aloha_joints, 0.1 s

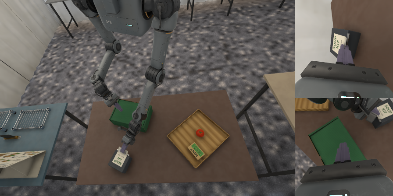R joints -8 -10 -2 90 -56 -58 157, 375 13 207, 16 58 -80, 97 -24 3, 0. L joints 19 -2 -14 33 -1 2 101, 602 135 92, 79 -18 -59, -60 -1 -80, 0. Torso joints 750. Base. Camera 656 518 1107, -41 -34 -84, -44 89 -14
[0.333, -0.035, -0.249, 0.574, -0.012, 0.033, 1.763, 0.00, -0.144, -0.168, -0.032, 1.571, -0.985, -1.018, 2.747, 0.00, 0.750, 0.000, 0.000, 0.000]

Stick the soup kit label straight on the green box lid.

[0.334, -0.035, -0.250, 0.573, -0.012, 0.032, 1.762, 0.01, -0.144, -0.168, -0.032, 1.571, -0.985, -1.019, 2.747, 0.00, 0.750, 0.000, 0.000, 0.000]
